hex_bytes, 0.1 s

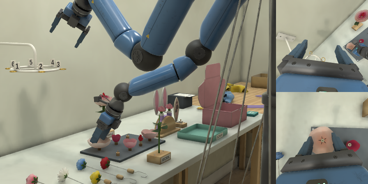R -158 458 1622, -46 87 19, 38 0 92, 63. L -267 51 1555, -51 72 47, 84 53 9, 94. Base. Camera 1296, 0 16 99, 100 0 0

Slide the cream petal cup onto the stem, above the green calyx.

80D8007EA800800800511800800800800800800000800800800
